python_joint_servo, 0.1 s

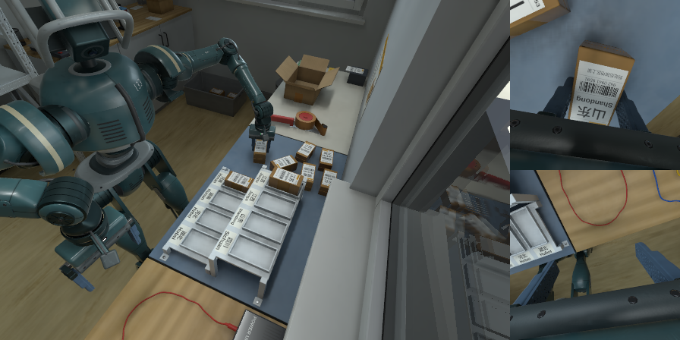R joints -25 126 27 119 -62 73 -139, 376 -298 1070, 0 0 -100, 0 -100 0, 110. L joints 74 86 -103 108 -101 62 -41, 338 445 822, 0 1 -100, -91 -41 0, 55. Torso joints 415. Base. Camera 737 -373 1617, -32 62 -72, 86 50 5
right.servo_j([-0.429, 2.200, 0.474, 2.074, -1.078, 1.279, -2.431])
right.gripper.move(0.110)
left.servo_j([1.285, 1.494, -1.802, 1.877, -1.769, 1.091, -0.715])
left.gripper.move(0.055)
torso.move(0.415)
base.move(0.000, 0.000, 0.000)

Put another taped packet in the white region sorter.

right.servo_j([-0.428, 2.199, 0.474, 2.074, -1.078, 1.279, -2.431])
left.servo_j([1.293, 1.505, -1.792, 1.889, -1.766, 1.108, -0.716])
left.gripper.move(0.051)
